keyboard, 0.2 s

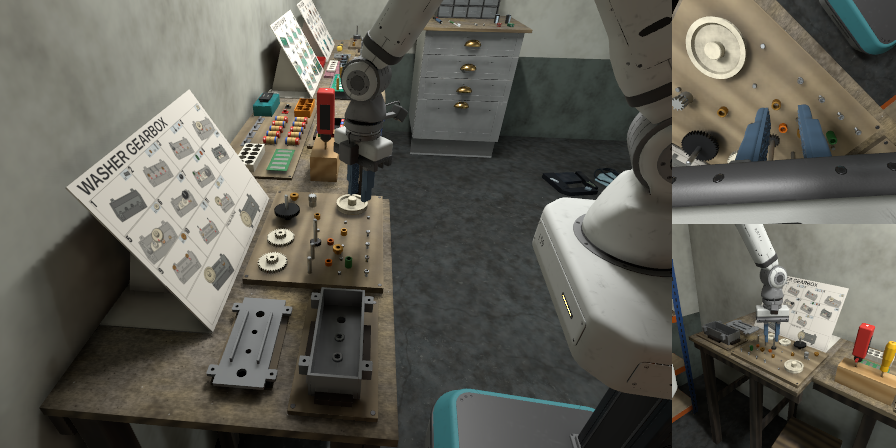R 51 415 715, -1 100 1, 66 1 -75, 26. Base. Camera 517, 1 57 82, 100 -1 0

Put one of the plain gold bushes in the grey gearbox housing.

> a19 f39 s6 q5 x1
